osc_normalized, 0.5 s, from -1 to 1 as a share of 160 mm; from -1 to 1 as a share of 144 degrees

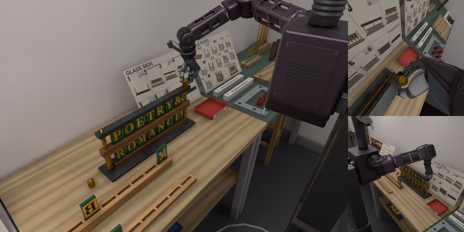R 532 -138 237, 3 42 -91, -8 -91 -42, 38, tips 13 14 105, 20 64 105, 5 64 106, -8 33 55, -19 33 48. Base. Camera -36 652 729, 51 -64 -58, -78 -62 -1

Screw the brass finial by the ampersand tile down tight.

[0.006, 0.003, -0.005, 0.001, -0.001, 0.422, 0.07, 0.000, 0.000, 0.000, 0.000, 0.000, 0.000, 0.000, 0.000, 0.000, 0.000, 0.000, 0.000, 0.004, 0.000, 0.007, 0.000, 0.000, 0.000]
